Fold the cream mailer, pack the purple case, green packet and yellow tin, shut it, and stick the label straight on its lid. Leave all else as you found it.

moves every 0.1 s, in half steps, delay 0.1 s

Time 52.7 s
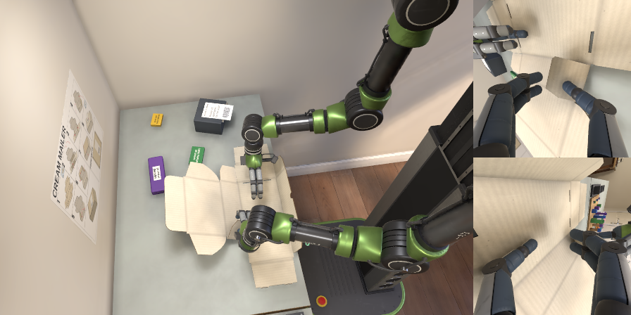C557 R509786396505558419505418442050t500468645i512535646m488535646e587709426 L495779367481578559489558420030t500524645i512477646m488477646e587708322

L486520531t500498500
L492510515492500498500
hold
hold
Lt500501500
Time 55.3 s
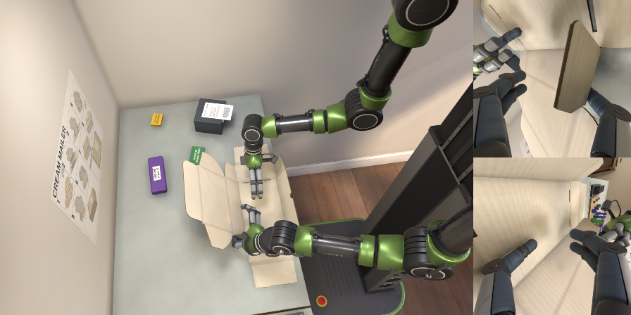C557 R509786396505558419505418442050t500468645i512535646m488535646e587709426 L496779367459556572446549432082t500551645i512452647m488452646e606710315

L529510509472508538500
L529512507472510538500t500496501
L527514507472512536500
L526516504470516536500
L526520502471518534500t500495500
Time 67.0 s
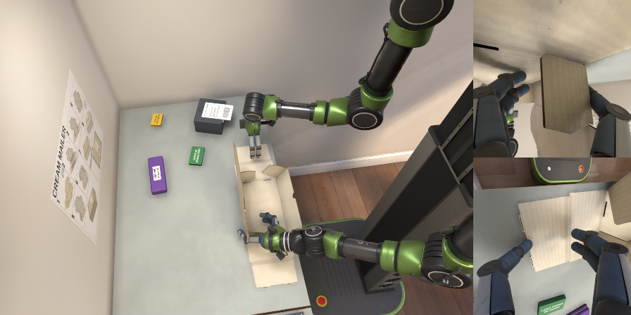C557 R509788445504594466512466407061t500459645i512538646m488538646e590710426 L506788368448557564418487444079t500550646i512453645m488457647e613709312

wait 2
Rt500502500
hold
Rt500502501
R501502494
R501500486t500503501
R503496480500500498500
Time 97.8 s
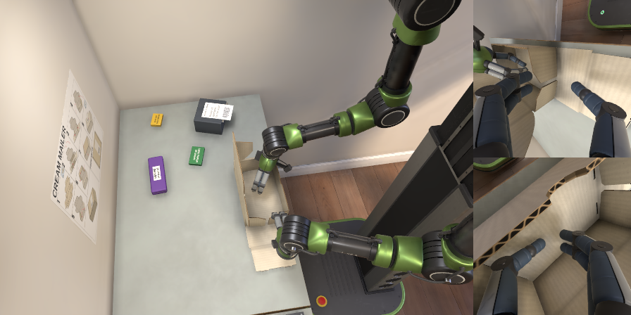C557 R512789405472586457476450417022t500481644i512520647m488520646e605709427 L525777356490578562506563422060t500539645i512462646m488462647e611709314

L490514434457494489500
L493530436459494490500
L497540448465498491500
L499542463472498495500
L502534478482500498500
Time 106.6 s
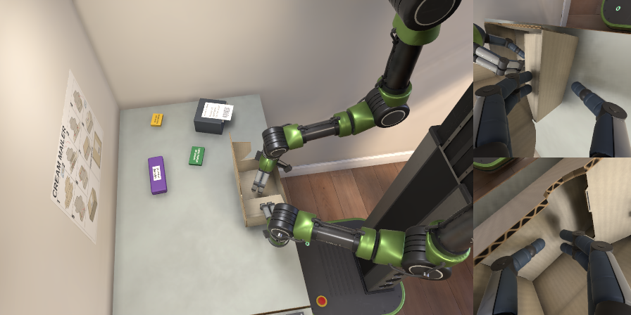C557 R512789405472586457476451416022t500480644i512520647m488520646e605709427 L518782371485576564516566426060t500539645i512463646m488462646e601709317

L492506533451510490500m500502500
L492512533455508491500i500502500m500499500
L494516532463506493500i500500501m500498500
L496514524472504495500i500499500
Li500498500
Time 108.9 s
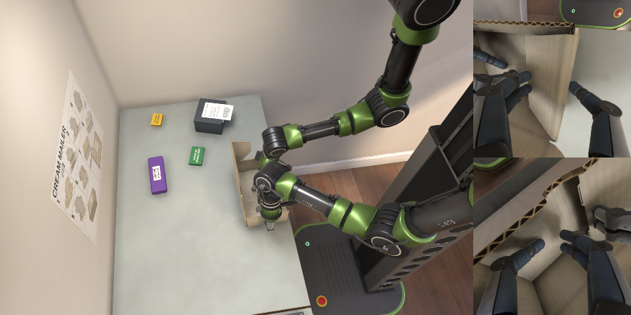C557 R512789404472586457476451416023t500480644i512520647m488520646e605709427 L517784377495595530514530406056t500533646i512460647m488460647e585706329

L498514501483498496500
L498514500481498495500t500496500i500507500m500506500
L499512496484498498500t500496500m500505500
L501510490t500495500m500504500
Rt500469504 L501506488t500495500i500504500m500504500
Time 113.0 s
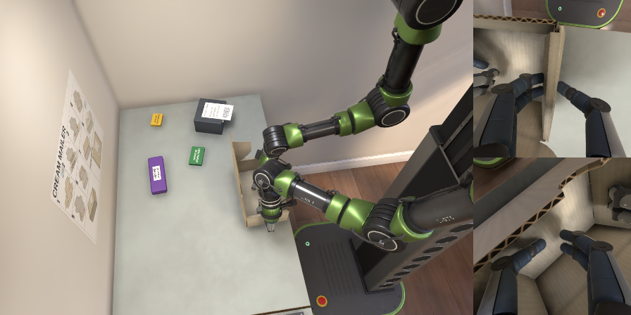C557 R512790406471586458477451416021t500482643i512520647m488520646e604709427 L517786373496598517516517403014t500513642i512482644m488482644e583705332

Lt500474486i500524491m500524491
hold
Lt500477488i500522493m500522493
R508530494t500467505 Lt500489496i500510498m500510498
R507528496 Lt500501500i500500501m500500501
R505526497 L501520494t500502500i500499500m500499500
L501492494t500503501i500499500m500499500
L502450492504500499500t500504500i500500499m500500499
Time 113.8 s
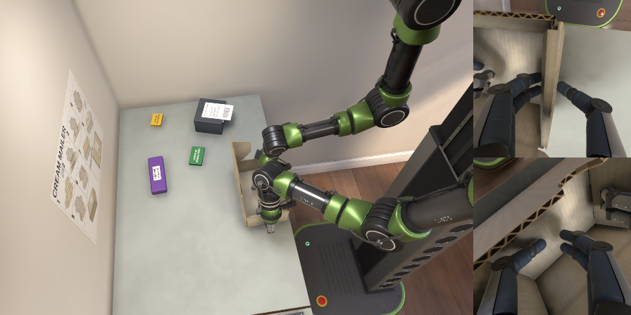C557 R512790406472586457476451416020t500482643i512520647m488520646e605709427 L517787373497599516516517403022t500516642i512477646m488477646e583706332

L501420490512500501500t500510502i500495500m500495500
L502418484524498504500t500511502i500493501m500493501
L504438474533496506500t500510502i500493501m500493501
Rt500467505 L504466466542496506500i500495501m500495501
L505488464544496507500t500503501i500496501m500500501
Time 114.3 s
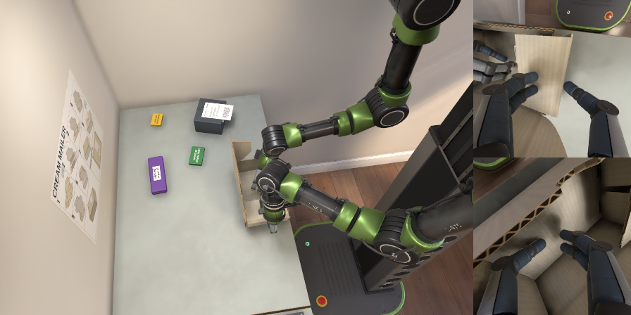C557 R512790406472586457476451416021t500482644i512520647m488520646e604709427 L518773369494594533517534407042t500528645i512469646m488469646e592708323

Rt500466504 L505508472535496507500i500499500m500502500
L502526484524496504500m500501500
R507528498 L500536494t500497499i500504499m500502499
L498540500t500494499i500505499m500503499
L498532501m500504499
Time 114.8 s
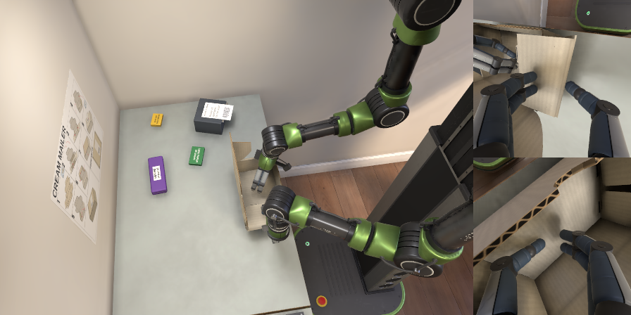C557 R512789406472586457476451416022t500481644i512520647m488520646e604709427 L519777365490586549517550415041t500527645i512470646m488470646e599709318

Lt500495499i500504500
Lt500497499
Rt500468504 L498520501t500499500
Li500505500m500505500
hold
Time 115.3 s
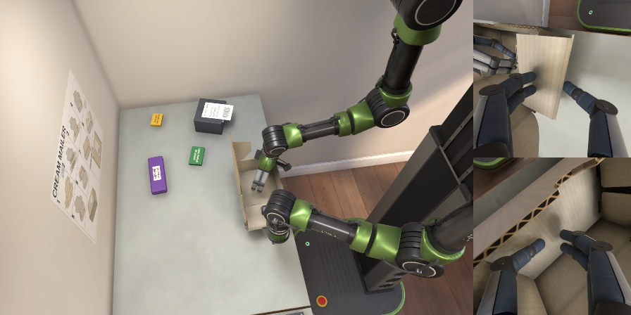C557 R512789406472586457477451416022t500481644i512520647m488520646e604709427 L519777365490585551517552416040t500525644i512467646m488468646e599709318

Lt500499500i500506500m500506500
hold
L497520503
L499524504
Rt500469504 L499528504
L499530504
hold
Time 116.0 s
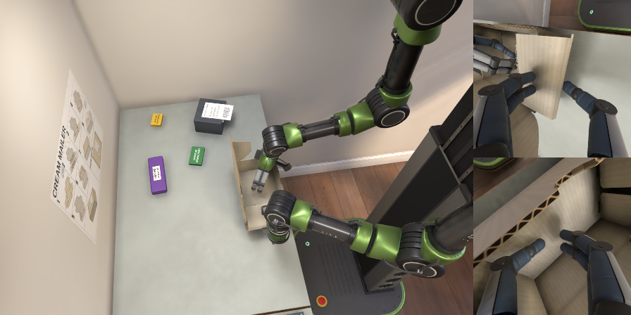C557 R512789406472586457477451416022t500481644i512520647m488520646e604709427 L519778365489585552516553417040t500524645i512467645m488467645e600709318

hold
R504528499t500469505 L500520502500500498500i500508500m500508500
R504528501 L500512502508500500500t500502500i500507501m500507501
L498506510512500501500t500508501i500502501m500501501
R504526499 L495500521512502501500t500513501i500497501m500497501
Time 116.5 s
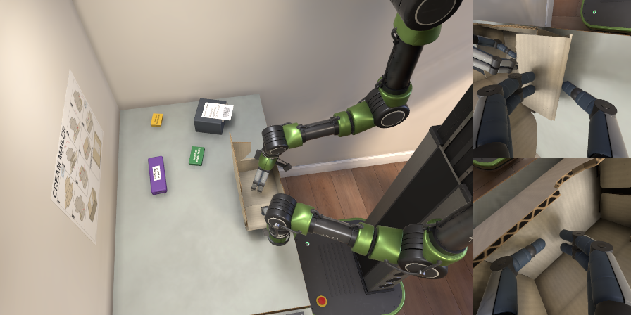C557 R512790406472586457476451416021t500482644i512520647m488520646e604709427 L519778365488582557516558420041t500525645i512467646m488467646e602710317

L494504533506502501500t500513501i500494501m500494501
L492506541498502500500i500493500m500494500
L492508539482502498500i500497500
L492510533470502495500
Rt500468504 L490516531461504492500
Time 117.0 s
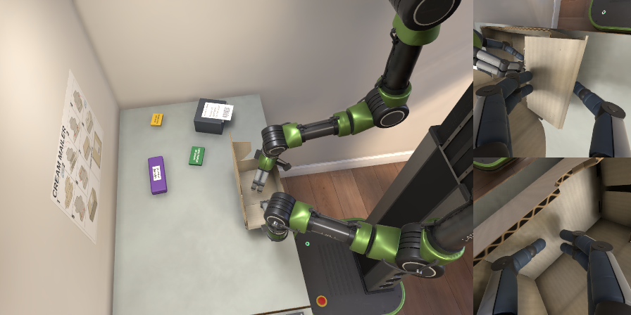C557 R512789406472586457476451416022t500481644i512520647m488520646e604709427 L518779372489582556515557419061t500539646i512461646m488461646e597709320

L492524533459504492500
L492530533461504492500m500501501
L495532530467502494500t500497500m500503501
L498528518476502496500t500493499i500506500m500506500
Li500506501m500506501
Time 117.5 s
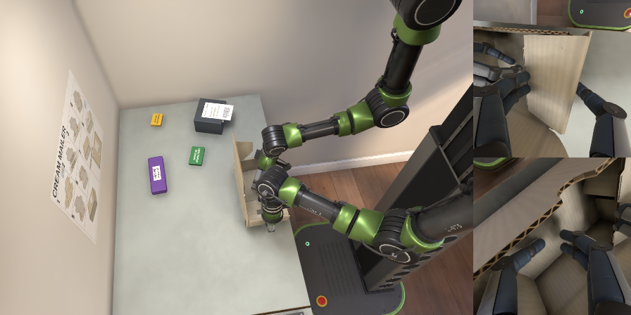C557 R512789406472586457476451416022t500480644i512520647m488520646e604709427 L517780377493593535515536408065t500541646i512459645m488459645e587707327

L499530506
L499530504491500496500
R504528501
hold
hold
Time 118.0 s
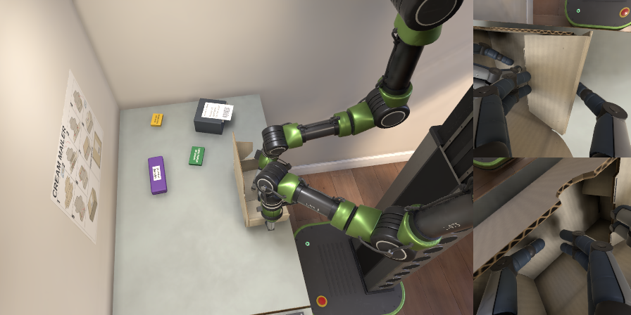C557 R512789406472586457477451416023t500480644i512520647m488520646e604709427 L516780377493594534514535407064t500541645i512460644m488460645e587707328

L500524502500500498500
L500518500513500499500
L500512498522500502500
L499504498528500503500
L499496498534500504500
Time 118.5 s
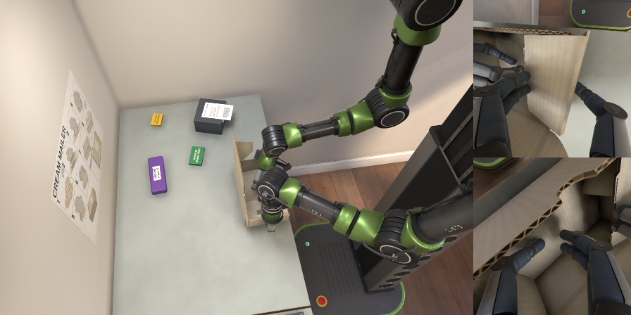C557 R512789406472586457476451416022t500481644i512520647m488520646e604709427 L517780376493590544514544411064t500540645i512459646m488459646e591708324

L499492496538500505500
Rt500469505 L500488492540500506500t500494500i500505500m500505500
L501488488540500506500t500494500i500504500m500504500
L501490490533500506500i500504500m500504500
L498492491528500505500t500503500i500496500m500496500
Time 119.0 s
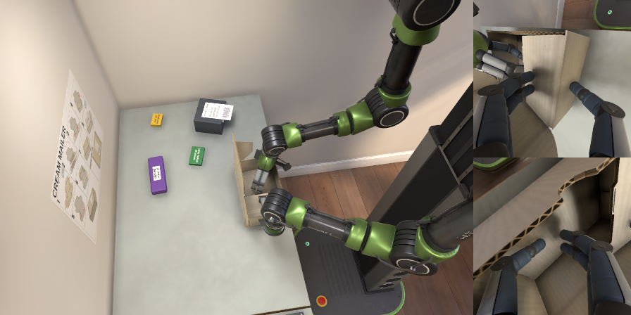C557 R512789406473586457476451416022t500481644i512520647m488520646e604709427 L517778375490574567512567427052t500535645i512466646m488466647e599709318

Lt500505500
Lt500505500
L498502501502500500500t500503500i500498500m500498500
hold
hold
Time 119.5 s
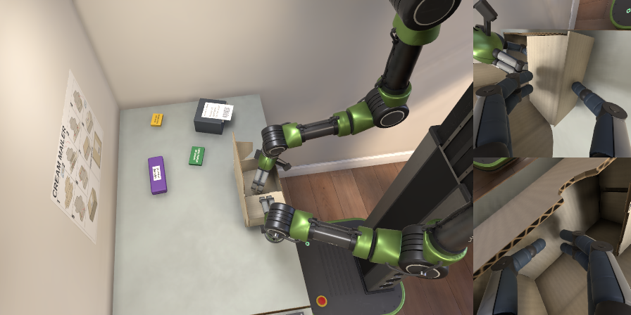C557 R512789406473586457476451416021t500481644i512520647m488520646e604709427 L517777374488567573510574434061t500541645i512462646m488462647e601709317

R498502501500500500500 L498502501
Lt500499501
Rt500469504
hold
Rt500474502 Lt500498500
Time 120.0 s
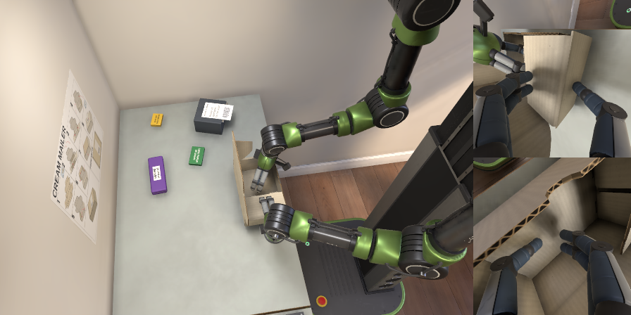C557 R511788406473586457476451416028t500475647i512520647m488520646e604709427 L517777374488567573511574434062t500541646i512462646m488462647e601710317

Rt500475501
R503522503t500476501 L499502504
R508534502498500500500t500478501 L500502506t500498500
R508538502t500479502 L500502506
R508536500t500478503
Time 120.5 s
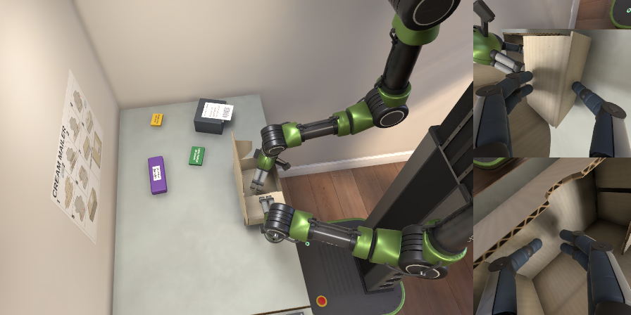C557 R511789406472586458476451416025t500478645i512520647m488520646e604709427 L517777375488567573510574434061t500540646i512462646m488462647e601709317

R507532498497500497500t500477504 Lt500497499
R507530496
hold
Rt500474505 L498502501
L497502503498500500500t500498500
R507526496 L496504509488500497500
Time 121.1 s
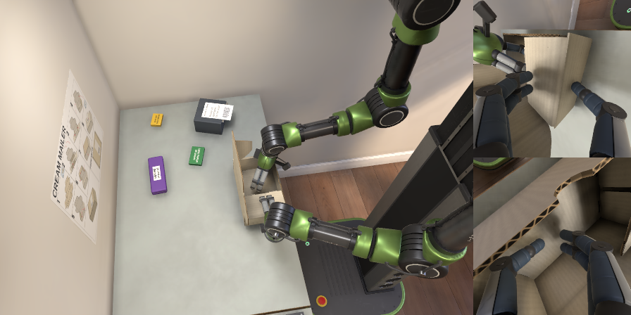C557 R511789407472586458476451416023t500480644i512520647m488520646e604709427 L517777375488567573510574434060t500539645i512462646m488462647e601709317

R507524498 L494508515476500496500
L493512519467500494500
Rt500475505 L493516519463500493500
L493518519460500494500
L494518515460500494500t500500501
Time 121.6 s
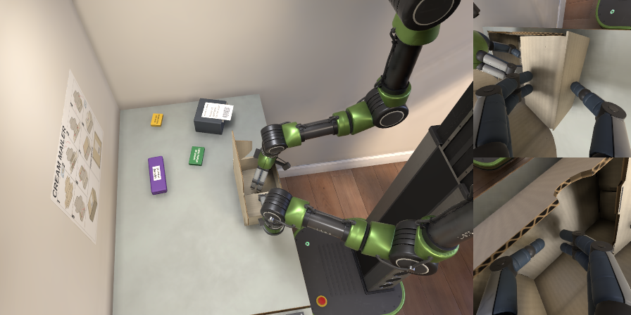C557 R511789407472586458476451416023t500480644i512520647m488520646e604709427 L516779377490579561512562422059t500538645i512462646m488462647e596709320

Rt500475505 L497518514460500494500
L497518512463500493500
Rt500475505 L498516510468500494500
L496512507476500496500
Rt500475505 L497508503486500499500
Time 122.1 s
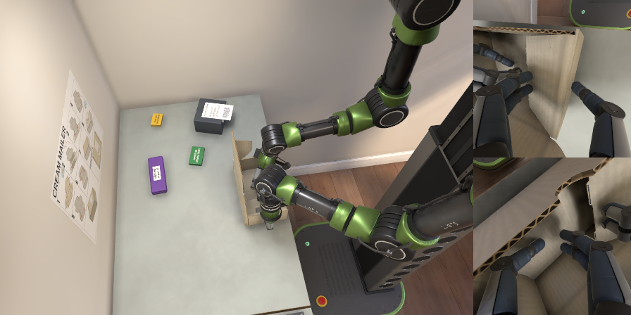C557 R511789407472586458476451416022t500480644i512520647m488520646e604709427 L516783379495594535515535408060t500539646i512462646m488462647e585706329

hold
Lt500499499
hold
hold
Li500506500m500506500
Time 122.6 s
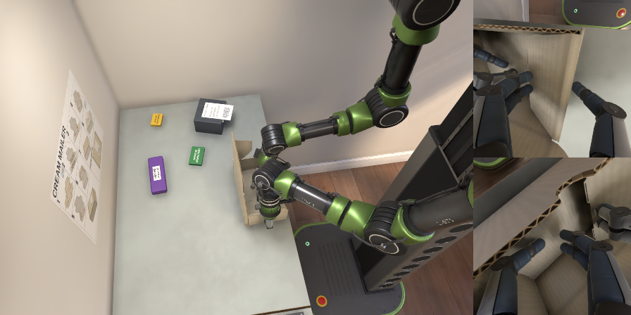C557 R511789407472586458476451416022t500481644i512520647m488520646e604709427 L516784379495595531515531406060t500539645i512462646m488462647e584706330

L499504498498500500500i500512500m500512500
L499508496494502499500i500512500m500512500
L499510496488502497500t500500501i500512500m500512500
L501512496486500497500t500494499i500502499m500503499
Rt500474505 L501512496484500498500i500501499m500501499
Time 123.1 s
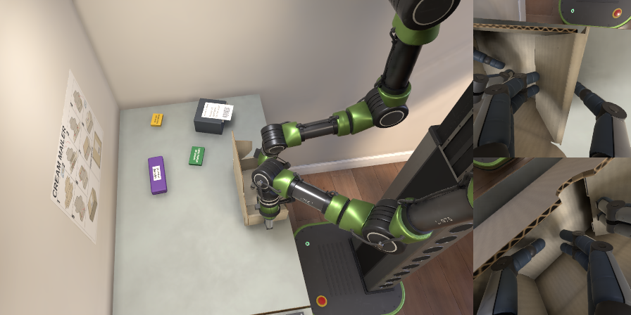C557 R511789407472586457476451416022t500481644i512520647m488520646e604709427 L516785379496597526514526405048t500539645i512474647m488474647e583705332

L501512494486500499500t500492499i500503499m500503499
L500510492488500499500m500504499
L501506490492500498500t500495500i500506499m500506499
L501504488t500495500i500507499m500507499
Rt500473505 L501500486500500500500t500494499i500506499
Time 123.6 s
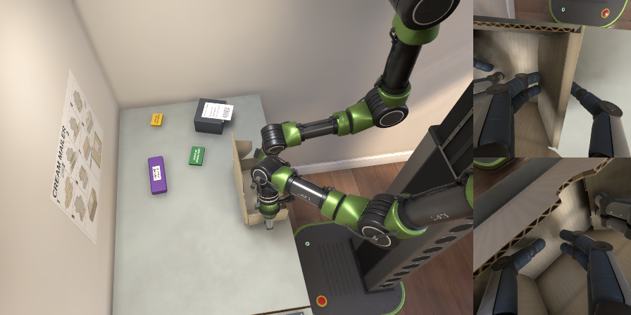C557 R511789407472586457476451416022t500481644i512520647m488520646e604709427 L516787377497598518515518403036t500530644i512476646m488477646e581705334

L500500484502500500500t500494499i500505499m500506499
L500498484504500501500t500494499i500506499m500506499
L500498485504500499500t500494499i500507499m500507499
Lt500494499i500507499m500507499
Rt500472504 L499498496502500500500t500494499i500508498m500508498
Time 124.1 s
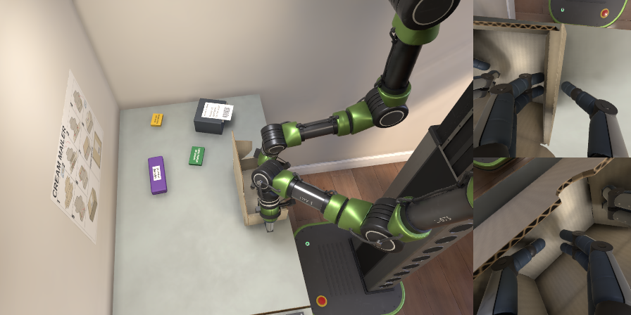C557 R511789407472586457476451416022t500481645i512520647m488520646e604709427 L517786374497598520515521403023t500521643i512481646m488481646e583706332

Lt500494499i500509498m500509498
L501500496t500494499i500510498m500510498
Lt500494498i500511497m500511497
Lt500493498i500512496m500512496
R498500500500500500500t500471504 L498500500t500492498i500513496m500513496
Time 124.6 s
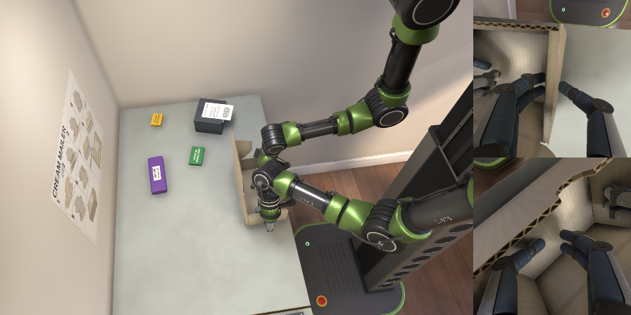C557 R511789407472586457476451416022t500481645i512520647m488520646e604709427 L517786375496598521515521403017t500517643i512483646m488483646e583706331

Lt500491497i500514495m500514495
Lt500490497
Lt500489496i500514495m500514495
Rt500478502 Li500515495m500515495
Rt500480502 Lt500488495i500515494m500515494
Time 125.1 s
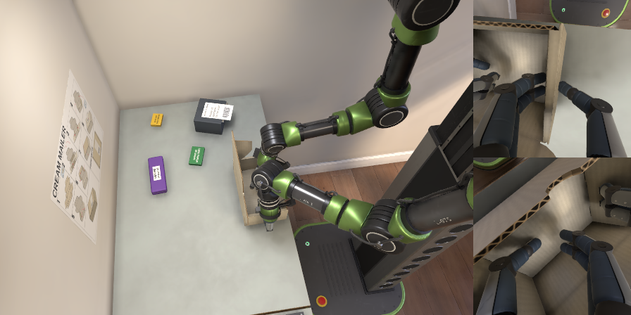C557 R511788407472586457476451416029t500474647i512520647m488520646e604709427 L516786375497598521515521403015t500517643i512484646m488484646e583706331

R506516500t500481502 L501500496502500500500
R509526496t500482502 L501496490506500501500t500487494i500516493m500516493
R512532495498498500500t500483502 L501492486510500502500
R512532495t500484503 L501486488512500501500t500484494i500518493m500518493
L501484490512500501500t500484494i500518493m500518493
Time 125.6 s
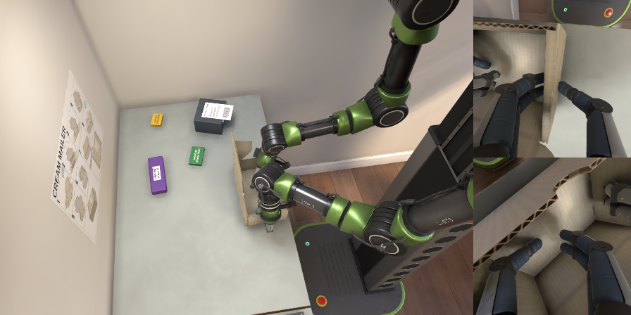C557 R511789407472586458476451416026t500477645i512520647m488520646e605709427 L517786374496597524514525404013t500516643i512486646m488486646e584706330

R510526494497500497500t500481504 Lt500483493i500518493m500517493
Rt500479504 Lt500482492i500516493m500516493
Lt500481491i500515494m500515494
Lt500480490i500515493m500515493
Lt500479489i500516492m500516492
Rt500478504 Lt500478489i500517492m500517492
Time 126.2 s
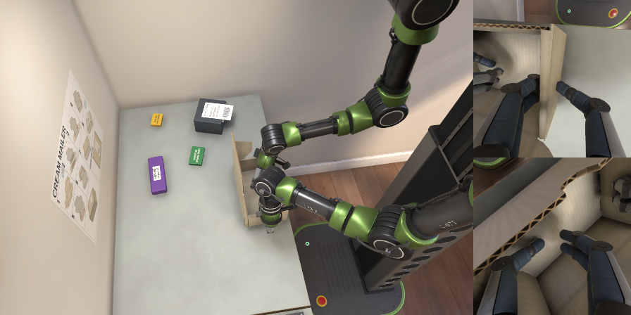C557 R511789407472586458476451416023t500480645i512520647m488520646e604709427 L517785373496596528514529405004t500513643i512492646m488493646e587707328

hold
Lt500479489i500516492m500516492
Rt500477504 L498500501496500501500t500480490i500515493m500515493
L500510502492500500500t500481491i500514493m500514493
L500518502486500499500
L499524504484500496500t500483492i500513494m500513494
Rt500477505 L499532504484500496500
L499536504486500497500t500484493i500515493m500515493
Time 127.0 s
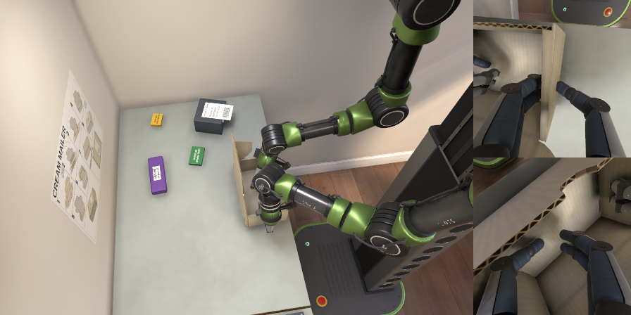C557 R511789407472586458476451416024t500479645i512520647m488520646e604709427 L517786373496598521515521403003t500512642i512492645m488492645e583705331

L500536502490500498500t500483492i500516492m500516492
Rt500478504 Lt500481492i500518491m500518491
Lt500479490i500520490m500520490
Lt500478490i500521490m500521490
Lm500521489
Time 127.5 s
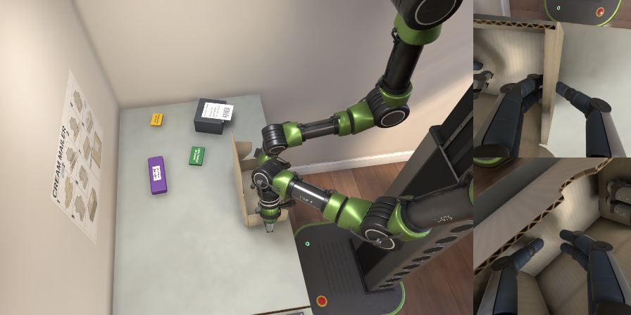C557 R511789407471586458477451416025t500478646i512520647m488520646e604709427 L517787373497599516515516402002t500511640i512492645m488492645e582705333

hold
Lt500487495i500512495m500512495
Rt500479503 Lt500499500i500501500m500501500
Lt500501500i500499500m500499500
Lt500502501i500498500m500498500
Lt500503500i500497500m500497500
Rt500477504 Lt500508502i500489501m500489501
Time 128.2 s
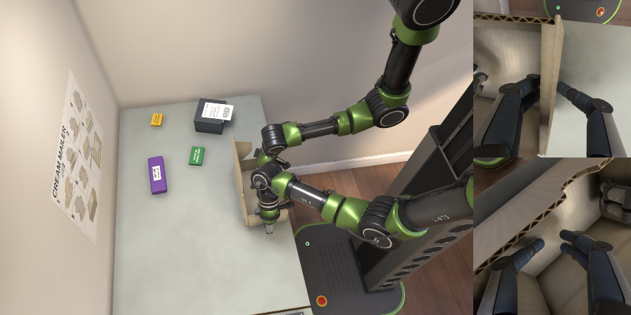C557 R511789407472586458476451416023t500480645i512520647m488520646e605709427 L516790373497599516515516402008t500515641i512490645m488490645e581705333

Lt500519503i500482501m500481501
Lt500523504i500483501m500483501
Rt500476504 Lt500512503
Lt500501501m500494500
L501490496502498500500t500495500i500497500
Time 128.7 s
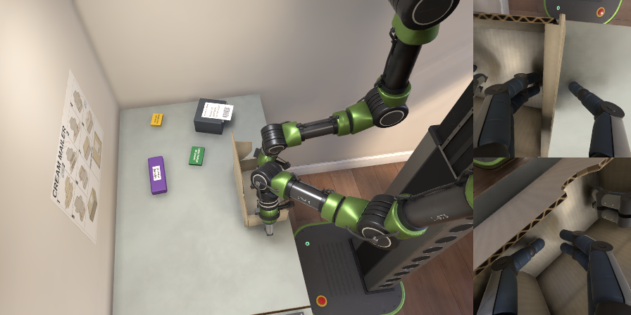C557 R511789407472586458476451416023t500480645i512520647m488520646e604709427 L516790374497599516515516402047t500535645i512472646m488472646e581705334

L501466496510494502500
Rt500475504 L502442492520488503500t500498500
L502426490530484505500
L504420483537482507500
L506422475541480510500
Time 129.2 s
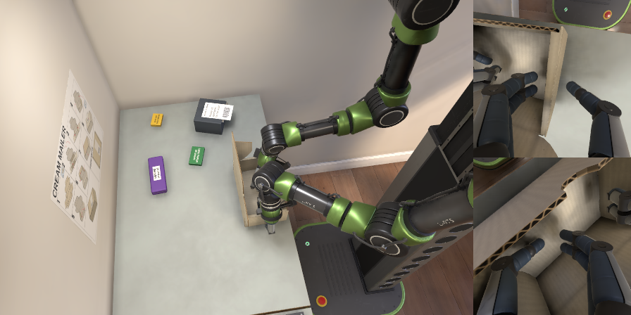C557 R511789407472586458476451416023t500479645i512520647m488520646e604709427 L517781373493596527521528406045t500531645i512470646m488470646e589708326

Rt500475504 L511426457540478512500
L516430436538474514500
L516438420536472513500
Rt500474504 L506452411531470514500
L481472411530470514500
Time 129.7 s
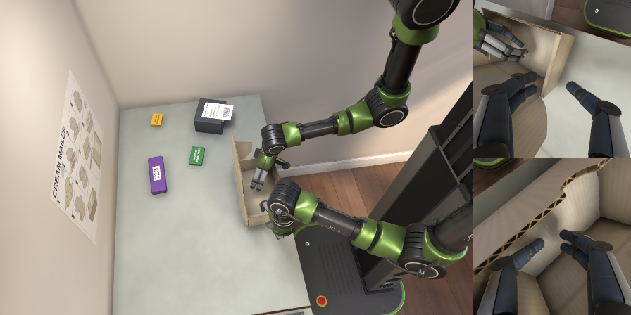C557 R511789407472586458476451416024t500479645i512520647m488520646e604709427 L519765361478583550533555423045t500531645i512470646m488469646e608710315

L449496415524470512500
L423514423520472511500
L406522431516476510500
Rt500475504 L406520449512480509500
L414512480
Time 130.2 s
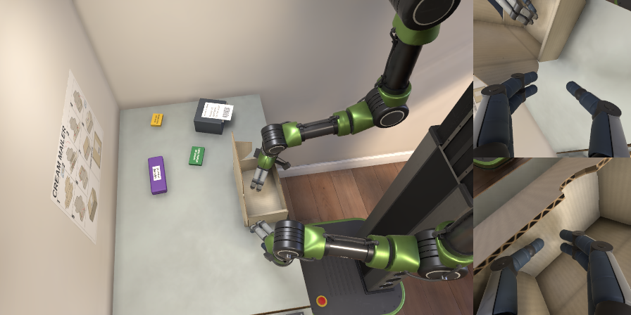C557 R511789407472586458476451416024t500479645i512520647m488520646e604709427 L506764345460571557541570442045t500531645i512470646m488469646e605710316

L437506513
L470502546
L511502556
L552502546
L578502536
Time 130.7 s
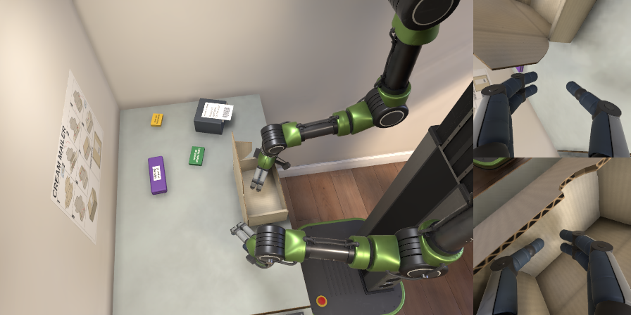C557 R511789407472586458476451416024t500479645i512520647m488520646e604709427 L498766350457570557542572444045t500531645i512470646m488469646e601709316

Rt500475504 L587498540
L574488560
L550476579
L524464593
L502460599i500497501
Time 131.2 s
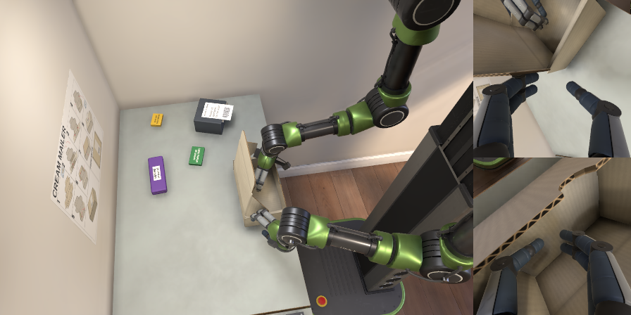C557 R511789407472586458476451416024t500478645i512520647m488520646e604709427 L513763361456570557542572444043t500531645i512472646m488469646e611709313

L480466594
L456478576i500496501
L441490555
L437498536i500499500m500496501
L449502522i500501500
